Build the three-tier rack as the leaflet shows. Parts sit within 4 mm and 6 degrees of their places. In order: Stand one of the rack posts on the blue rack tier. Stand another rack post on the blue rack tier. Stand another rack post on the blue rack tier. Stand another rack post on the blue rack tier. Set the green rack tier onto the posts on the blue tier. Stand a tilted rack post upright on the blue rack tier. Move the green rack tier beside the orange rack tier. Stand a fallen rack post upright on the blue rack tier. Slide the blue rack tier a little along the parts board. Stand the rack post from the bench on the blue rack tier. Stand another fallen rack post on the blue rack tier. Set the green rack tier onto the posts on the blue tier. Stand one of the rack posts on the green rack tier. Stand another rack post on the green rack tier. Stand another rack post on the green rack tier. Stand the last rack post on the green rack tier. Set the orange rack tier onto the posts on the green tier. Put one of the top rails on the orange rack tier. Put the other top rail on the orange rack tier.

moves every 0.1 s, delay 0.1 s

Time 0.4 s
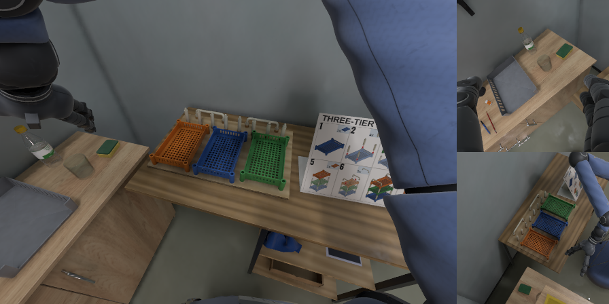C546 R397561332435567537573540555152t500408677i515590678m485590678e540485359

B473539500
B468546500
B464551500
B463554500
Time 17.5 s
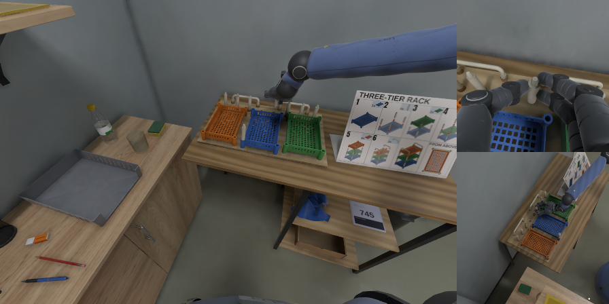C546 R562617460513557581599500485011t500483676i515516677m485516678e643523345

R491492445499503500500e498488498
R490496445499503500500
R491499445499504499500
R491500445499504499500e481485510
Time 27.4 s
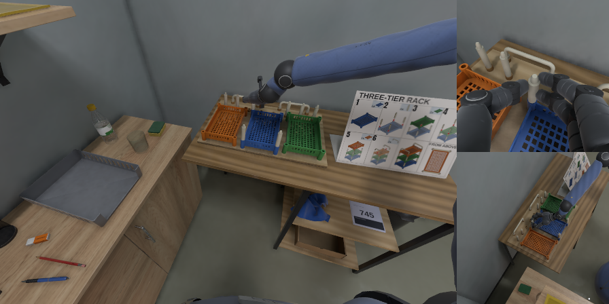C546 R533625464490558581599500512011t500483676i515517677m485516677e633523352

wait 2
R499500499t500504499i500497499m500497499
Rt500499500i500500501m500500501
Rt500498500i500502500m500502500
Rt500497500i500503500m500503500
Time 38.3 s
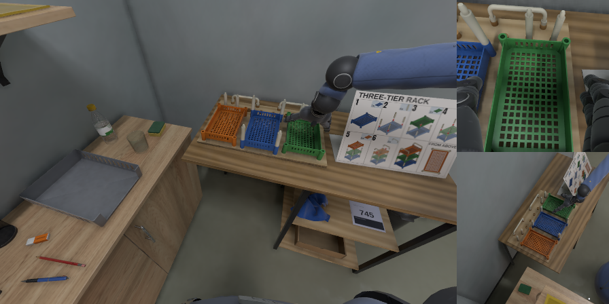C546 R590631421517578560596500473152t500408677i515591678m485591678e665521323

R500523499t500504500i500496500m500496500e503522503
R500519498t500505500i500495500m500495500e503520502
R499515498
R498507498t500500499i500497499m500497499
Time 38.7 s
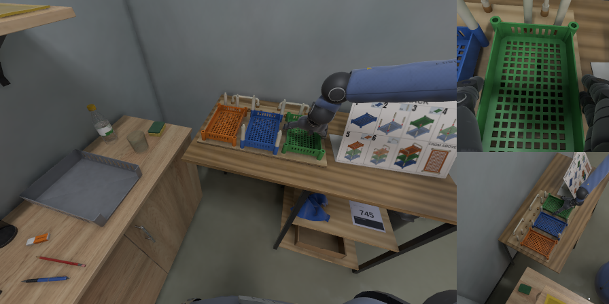C546 R591641421517578560596500473152t500411677i515586679m485586679e665528325

R499501499t500499500i500496499m500501499
hold
Rt500507503i500498502m500495502
R499497499t500519505i500490504m500486504
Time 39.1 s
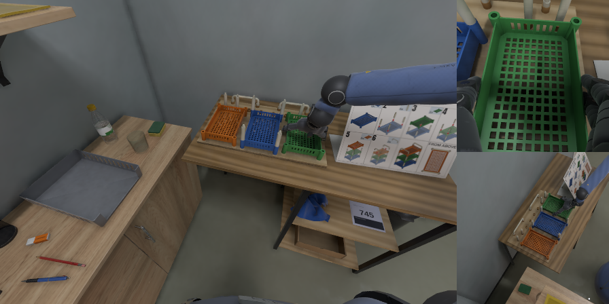C546 R591643421516578560596500473152t500410676i515583677m485587677e666530325

R499488499t500529506i500481505m500478505
R499478499t500530505i500478504m500477505
R498465499i500477504m500477505
R498456499
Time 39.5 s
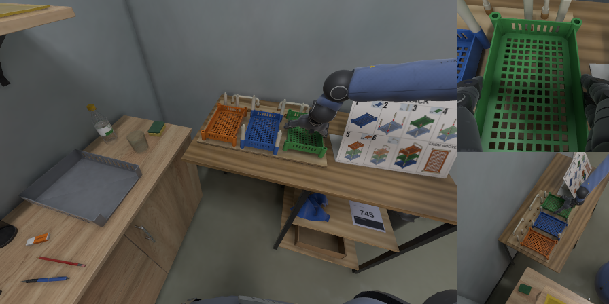C546 R590637421516578560596500473146t500415677i515583679m485584678e666528324

R499449500500500499500m500478505e502478490
R499446500t500527505m500479505e501476490
R496445500e501476490
R491448500500500500500t500526505i500479504m500480505e496477495
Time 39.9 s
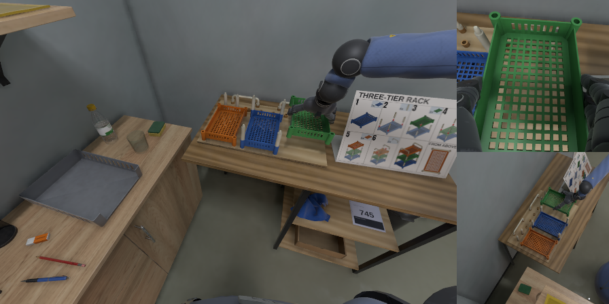C546 R590616421516578560597500474146t500415677i515583679m485584678e667519320

R475463503t500525505i500480504m500481505
R457479507500499499500
R447494510500498499500t500524505i500481504
R446499510500497500500m500482504e462489534
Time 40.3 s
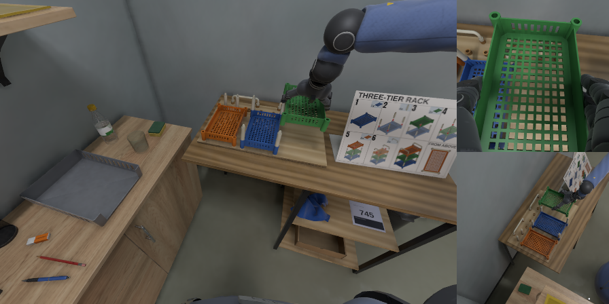C546 R578603424516578560597500475146t500415677i515583679m485584678e659509325

R447501508500498500500e461490533
R448501507e458492533
R452502506e458490529
R459501505e459481521
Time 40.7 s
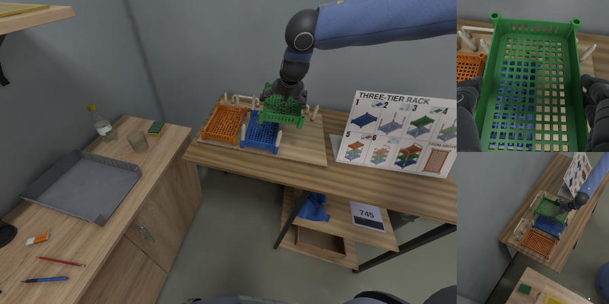C546 R556604427515578561597500477146t500415677i515583679m485584678e641503340

R469500504e469482513
R478499502t500523505
R489499501
R496498500
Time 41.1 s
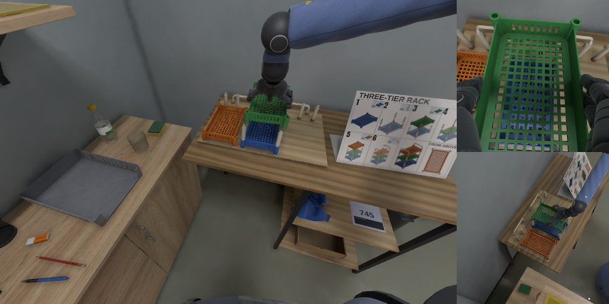C546 R544605429515578561597499477146t500415677i515583679m485583678e627496347

hold
hold
hold
R498502498500502500500
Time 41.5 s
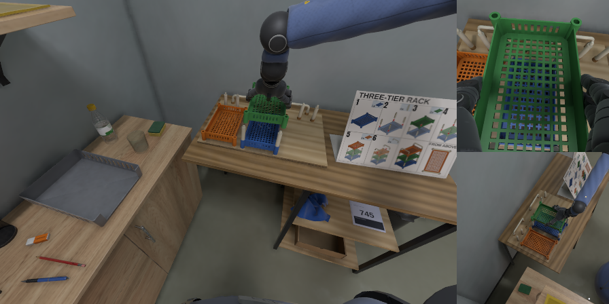C546 R544605430514578561597500477146t500415677i515583679m485583678e626496347

R497506498501504500500
R498508498501503500500
R499508499500502500500t500522505i500482504m500483505
R500508499
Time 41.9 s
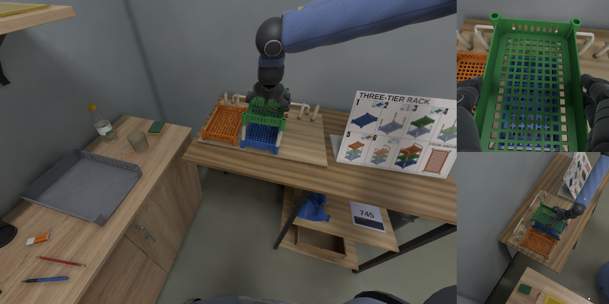C546 R543608429517578561596500473146t500415677i515583679m485583678e623497349

R499507498
R499506498t500523505i500481504
R499506499
R499504499t500524505m500481504
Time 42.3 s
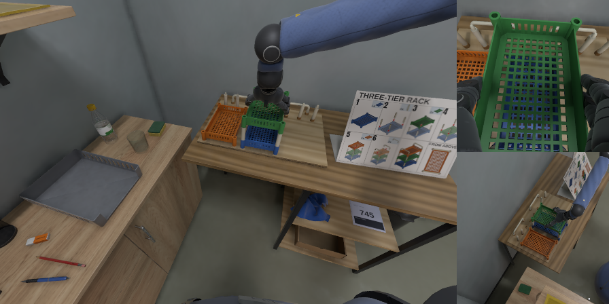C546 R543612429517578560596500473146t500415677i515583679m485584678e623499350

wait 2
Rt500518504i500485503m500486504
Rt500506502i500495502m500496502
Rt500499500i500501500m500501500
R499499499t500498500i500502500m500502500
Rt500497500i500503500m500502500
Rt500497501i500504501m500503501
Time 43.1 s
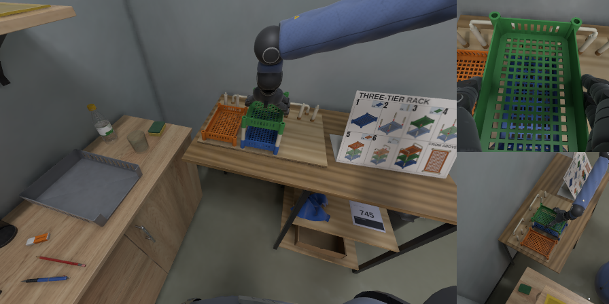C546 R543613430517578560596500473151t500412676i515585679m485586677e623500351

Rt500497500i500504500m500503501
Rt500498500m500503501
Rt500499500i500501499
Rm500499501
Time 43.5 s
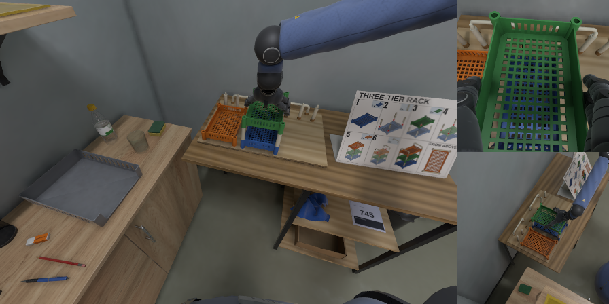C546 R543613429517578560596500473152t500407676i515589679m485593678e623500351

hold
Rt500501500i500501500m500497501
Rm500497501
R499498499m500497501
R499493499t500501501m500497501
R499486499i500496500m500498500
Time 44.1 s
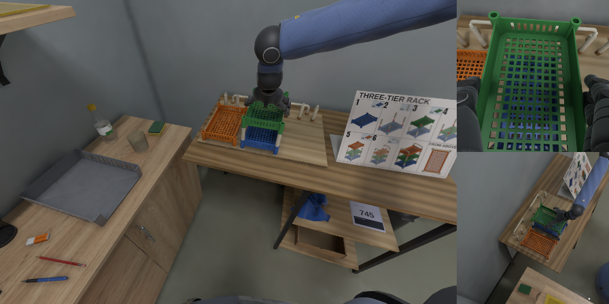C546 R543613429517578560596500473152t500408676i515591678m485591678e623500351

R502481499t500501500i500488500
R506479501501499499500m500501500
R512480503502499499500i500489500e514494489
R516482505502499500500i500489500m500501500e518496487
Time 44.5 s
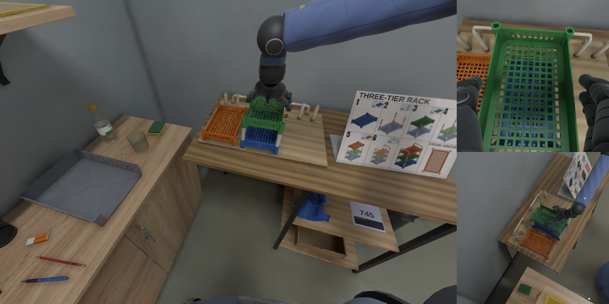C546 R545606430517578561596500473152t500409677i515580679m485590678e625497348

R523485507503499500500i500489500
R530488509503499499500i500489500
R533491510504498499500i500489499
R533491510504498499500i500489500
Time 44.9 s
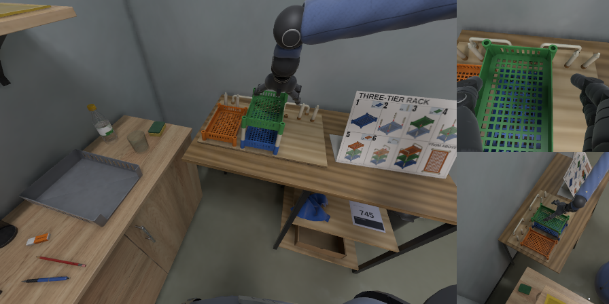C546 R555600433517575564597500475148t500409676i515567678m485590678e634497342

R533491510504498499500i500489500e532511479
R532491510504498499500i500488500e530510478
R532492510504498499500i500488500e530513478
R533495510504499499500i500488500e531515478
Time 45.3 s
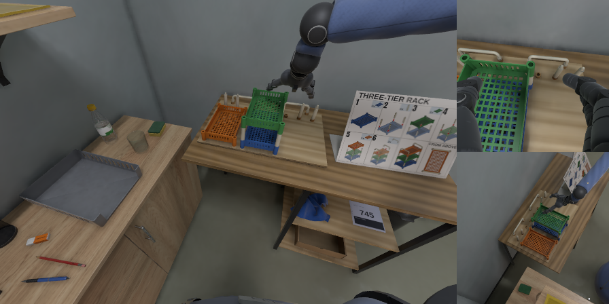C546 R569597438515572568598500478141t500409676i515554678m485590678e647500333

R532502509504499499500i500488500
R531510509504498499500i500488500
R530515509504498499500i500488500
R528517508504498500500i500488500
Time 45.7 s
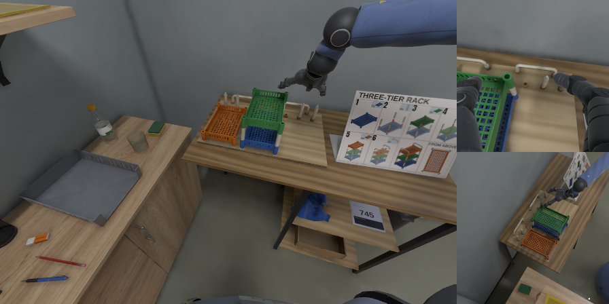C546 R583598443515568572598500480134t500409676i515540678m485590678e658507325

R527518508504498500500t500503501i500500499m500499500
R527519508504498499500t500514503i500495498m500490502e526537482
R527520508504499499500t500505500i500496500m500497500e524536482
R527522507504499499500t500512500i500496501m500491499
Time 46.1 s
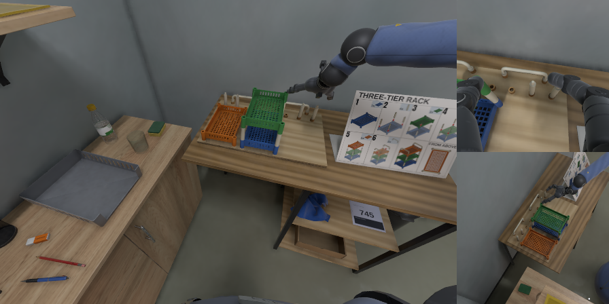C546 R595606448513564576598500483126t500411677i515532677m485588679e668518318

R526526506503499497500t500521501i500497501m500492498
R524529507501499495500t500526503i500497500m500491499
R521530507500498493500t500520503m500490499
R516530506499498491500t500503501m500488500
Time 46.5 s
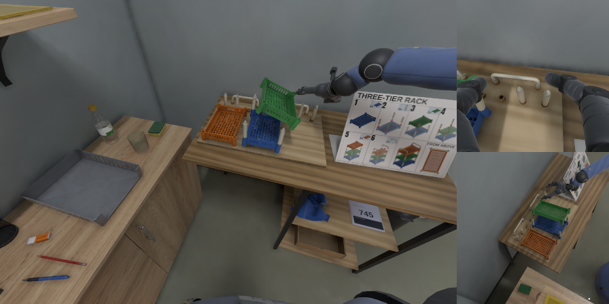C546 R606610453508558581598508484107t500422675i515527678m485576678e677529310

R508524504m500488500
R502516502498499492500m500487500
R500502500m500488500
R500496497m500488500
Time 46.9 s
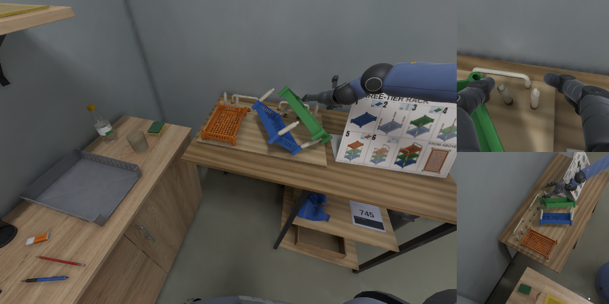C546 R612620454510558581599503486095t500427677i515526678m485562678e678533308

Rm500488500
Rm500488500
Rm500488500
Rm500488500
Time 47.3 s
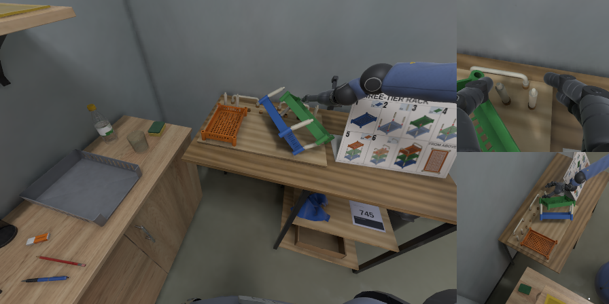C546 R613620454511558581599500486089t500426676i515526678m485548678e678533309

Rm500488500
R498498499m500488500
Rm500488500
Rt500522500i500492498m500495498
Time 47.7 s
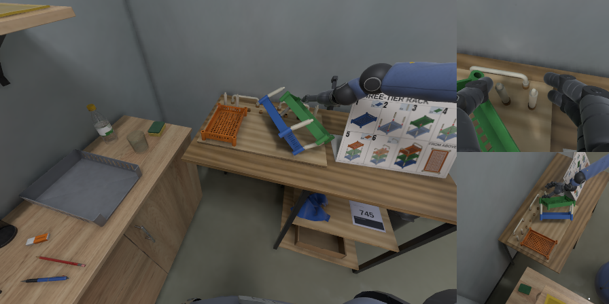C546 R613620454512558581599500486082t500426676i515526678m485534678e678533309

Rt500513500i500499500m500498500
Rt500517500i500501501m500498501
Rt500512500i500504501m500498501
Rt500512500
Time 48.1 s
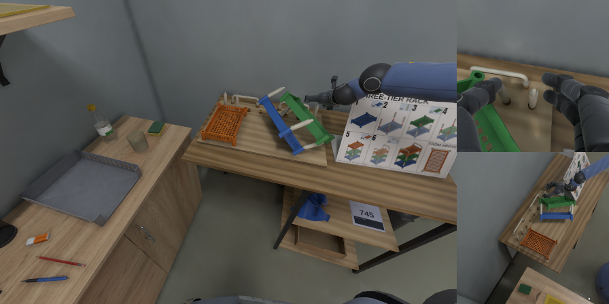C546 R613620454512558581599500486062t500441677i515523678m485528678e678533309

Rt500512500
Rt500512500
Rt500512500
Rt500512500
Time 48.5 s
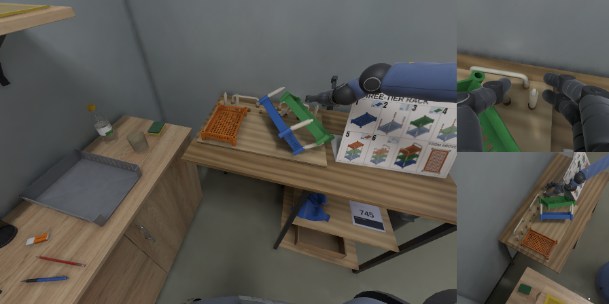C546 R613620454512558581599500486047t500456677i515526678m485526678e678533309

Rt500513500
Rt500507498i500494498m500494498
Rt500501500i500499500m500499500
Rt500503499i500498500m500498500
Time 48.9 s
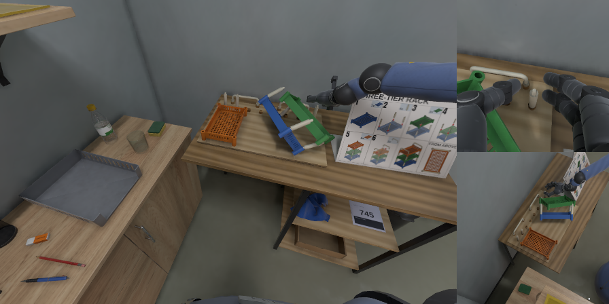C546 R613620454512558581599500486032t500471677i515525678m485525678e678533309

Rt500511498i500495499m500495499
Rt500503500i500502500m500502500
Ri500503501
Rm500504501
